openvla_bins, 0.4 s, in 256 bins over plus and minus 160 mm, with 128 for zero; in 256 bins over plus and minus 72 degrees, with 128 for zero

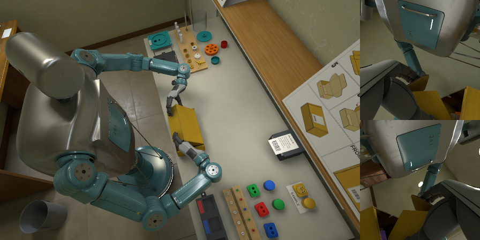R 14 101 915, -17 -34 93, -77 -54 -34, 84, tips 15 -3 124, 21 96 126, 4 96 125. L -21 -45 994, 15 97 21, 58 -26 77, 83, tips 15 2 125, 21 -95 125, 4 -97 126. Base. Camera 993, -13 -45 -88

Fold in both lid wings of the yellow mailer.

127 130 126 124 132 131 217 128 128 128 128 128 128 128 128 128 124 115 123 117 123 131 219 128 129 128 128 126 128 128 128 128 128 128 128
